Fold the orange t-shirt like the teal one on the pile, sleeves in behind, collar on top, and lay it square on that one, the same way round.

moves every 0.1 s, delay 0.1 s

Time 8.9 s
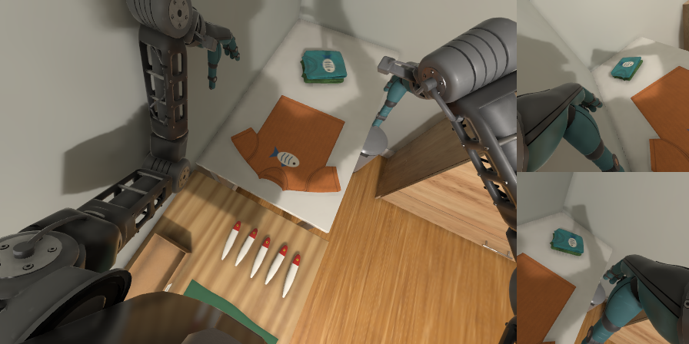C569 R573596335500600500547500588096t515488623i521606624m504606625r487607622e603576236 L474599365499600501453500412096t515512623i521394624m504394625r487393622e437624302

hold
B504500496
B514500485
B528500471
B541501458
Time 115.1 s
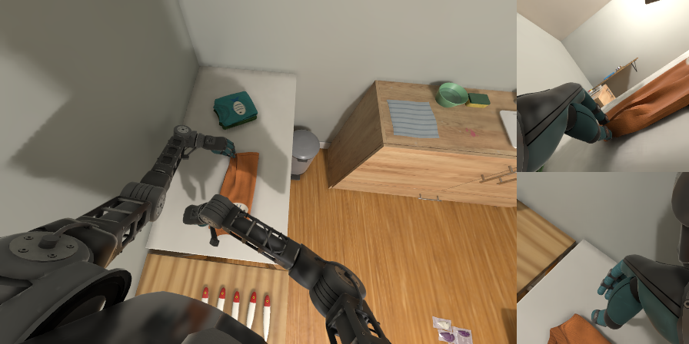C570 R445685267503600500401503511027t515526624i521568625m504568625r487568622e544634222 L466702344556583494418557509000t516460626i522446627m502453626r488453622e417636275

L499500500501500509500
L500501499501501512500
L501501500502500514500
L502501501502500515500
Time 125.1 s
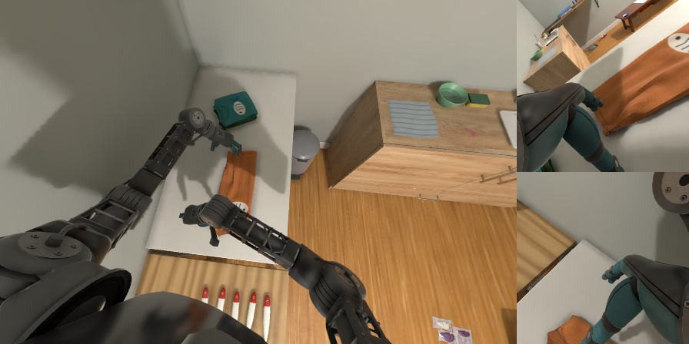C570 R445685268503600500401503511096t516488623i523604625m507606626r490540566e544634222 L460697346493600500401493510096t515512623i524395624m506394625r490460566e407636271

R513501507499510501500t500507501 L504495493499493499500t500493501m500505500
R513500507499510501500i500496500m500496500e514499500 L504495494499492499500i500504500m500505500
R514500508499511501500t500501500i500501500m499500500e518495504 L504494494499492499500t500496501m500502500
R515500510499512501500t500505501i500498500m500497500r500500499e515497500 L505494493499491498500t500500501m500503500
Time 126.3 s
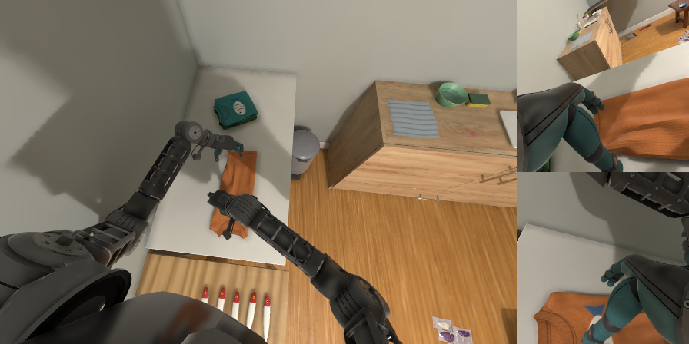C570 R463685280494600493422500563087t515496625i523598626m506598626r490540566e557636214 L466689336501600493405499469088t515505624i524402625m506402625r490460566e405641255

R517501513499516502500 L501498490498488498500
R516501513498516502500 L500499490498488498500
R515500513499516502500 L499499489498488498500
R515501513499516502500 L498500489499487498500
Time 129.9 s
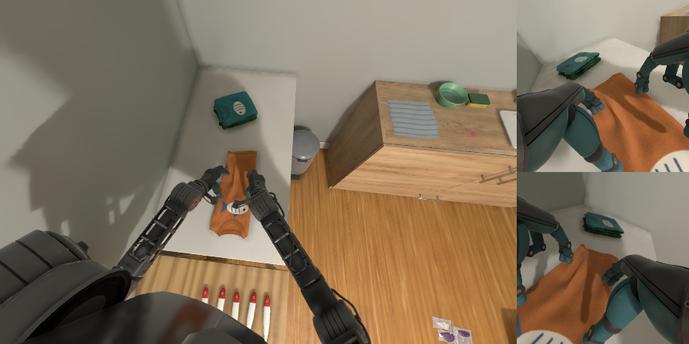C570 R487695303474597504507498600088t515495625i523598625m506598626r490540566e547644199 L461695307526597498486502401088t515505624i524402625m506402625r490460566e400636206

R500504501 L500504500e493499505
R500506501 L500506501e492499507
R499507501 L500507501e493499507
R500508501 L500508501e493500507
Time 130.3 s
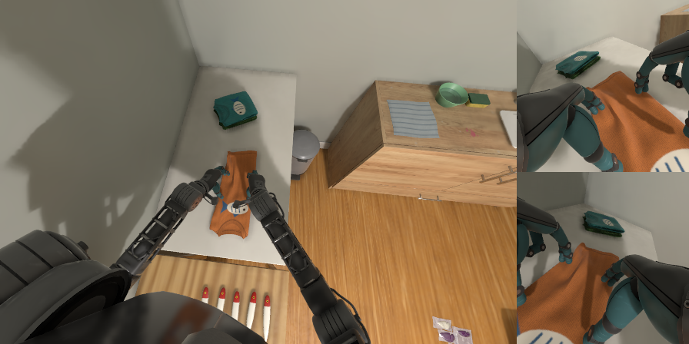C570 R487697304474597504507498600088t515495625i523598625m506598626r490540566e547644200 L461697307526597498486502401088t515505624i524402625m506402625r490460566e398636208

R500508501 L500508501e494500506
R500508501 L500508501e497500505
R498508502 L497507503
R496507503 L496507503
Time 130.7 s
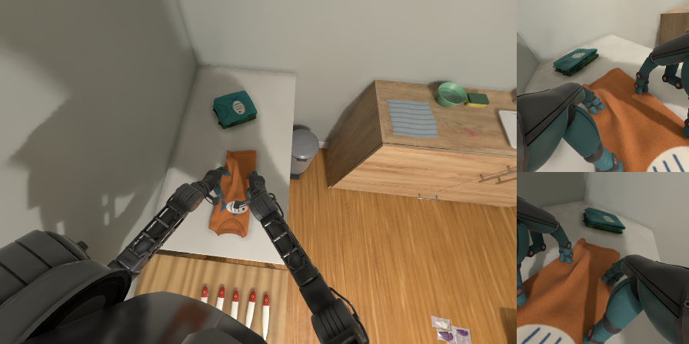C570 R488701304474597504507498600088t515495625i523598625m506598626r490540566e546644200 L461701307526596498486502401088t515505624i524402625m506402625r490460566e395636210

R497507503 L496507503
R497507502 L497506503
R498505502 L498505503
Rt500501500 Lt500499500
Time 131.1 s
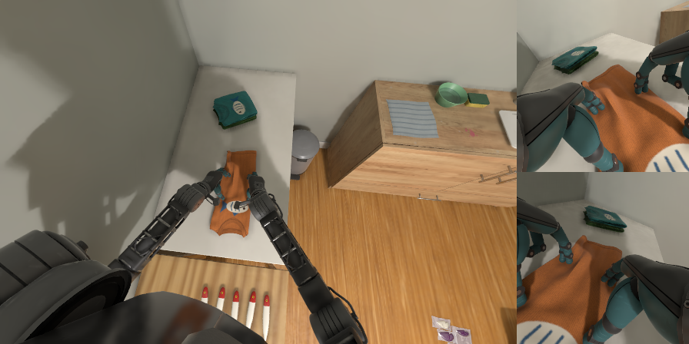C570 R487703304474597504507497600088t515495624i523598625m506597625r490540566e545644201 L461704307526596498486502401088t515506624i524402625m506403625r490460566e396637211

Lm500499500
R500503500
Lt499497501m500498501
Rm500502500 Lm499498501
Le510503494
Lt498497500e520505487
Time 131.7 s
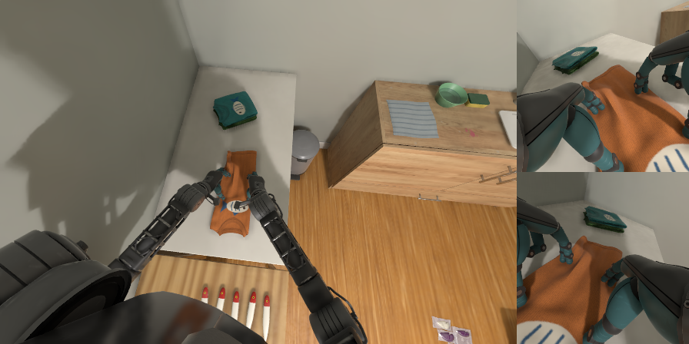C570 R487704305474596505507497600088t515495624i523598625m507597625r490540566e545644201 L461704308526597499486503401088t516505624i524402625m507402625r490460566e396637211

Lt498497500m499499500e525505485
Le527504486
Le523503489
Rm499501501 L501502499
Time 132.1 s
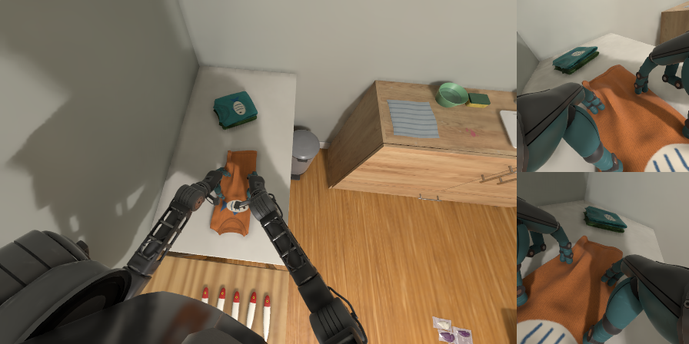C570 R487703305474596505507497600088t515495624i523598625m507598625r490540566e545644201 L461703308526597499486502401087t515504624i524402625m506401625r490460566e406638205

L500502499
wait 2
Rt500506500i500493500m500496500 Lt500494500i500505500m500505500
Rt500505500
Rt500505500i500494500m500495500 Li500504500m500505500e495499503
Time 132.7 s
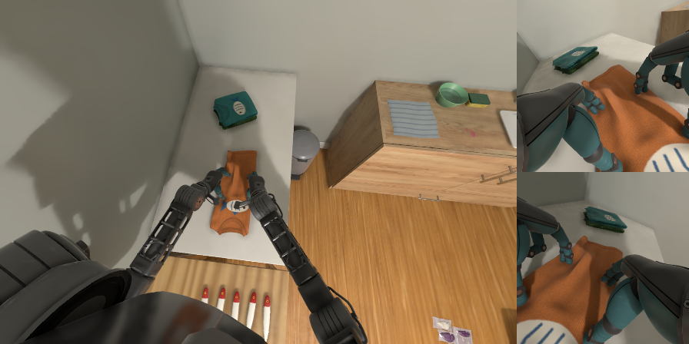C570 R487703305474596505507497600086t515497624i523596625m507598625r490540566e545644201 L461703308526597499486502401086t515503624i523403626m506402625r490460566e409639204

R500503498t499505500i500494500m500495500 Lt500494500i500504500m500505500
Rt499505500i500494500m499495500 Lt500494500i500505500m500505500
Rt499505500i500494500m499495500 Lt500494500m500505500
Rt500505500i500494500m499495500 Lt499494500i500504500m500505500
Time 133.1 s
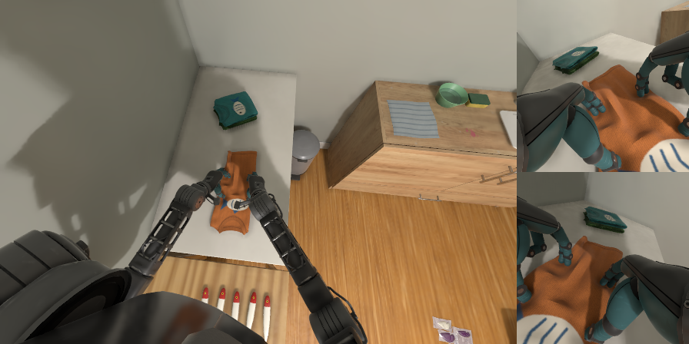C570 R487703305474596505507497600074t515502624i523587625m507594625r490540566e545644200 L461704308526597499486502401074t516498624i523410625m506407625r490460566e407639205

Rt500505500i500494500m500495500 Lt499494500i500505500m500505500
Rt500505500i500495500m500495500 Lt499494500m500505500
Rt500505500i500495500m500495500 Lt499494500i500505500m500505500
Rt500505500i500495500m500495500 Li500505500m500505501
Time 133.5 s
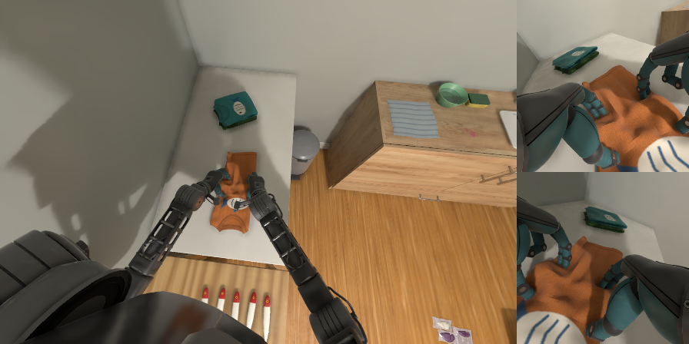C570 R487703305474596505507497600064t515506624i523581625m507589625r490540566e545644200 L461704308526597499486502401065t516493624i523415625m507411625r490460566e407639205

Rt499505500i500496500m500495501 Lt499494501i500505500m500505501
Rt499505500i500495500m500495501 Lt499495500i500505500m500505500
Rt499505500m499495501 Li500505500m499505500
Rt500505500i500496500m499495500 Lt500496500i500505500m499505500
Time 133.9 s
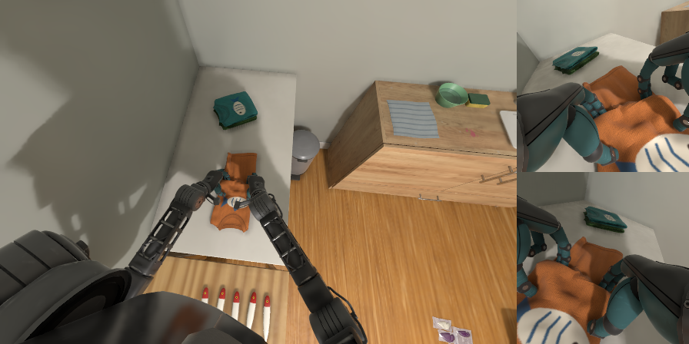C570 R487703305474596505507497600055t515511624i523576625m507585625r490540566e545644201 L461703308526597499486502401055t515489625i523421625m507416625r490460566e407639205

Rt500505500i500496500m499495500 Lt500496500i500505500m500505500
Rt500505500i500496500m500495500 Lt499495500i500505500m500505500
Rt500504500i500496500m500495500 Li500505500m500505500
Rt500504500i500496500m500496500 L500503498t499495500i500505500m500505500
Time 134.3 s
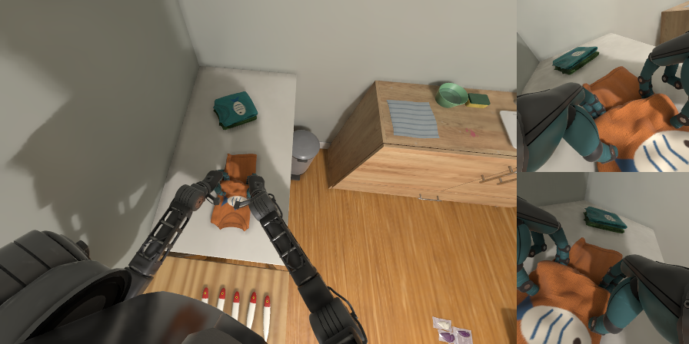C570 R487703305474596505507497600045t515515624i523571625m506580625r490540566e545644200 L461703308526597499486502401046t516486624i523427626m507421625r490460566e407639205

Rt499504500i500496500m500496500 Lt499495500i500506500m500505500
Rt499505500i500496500m500496500 Li500506500m500504500
Ri500496500m500496501 Lt499495500i500506500m500504501
Rt500505500i500496500m500496501 Lt499495500i500506500m500504501
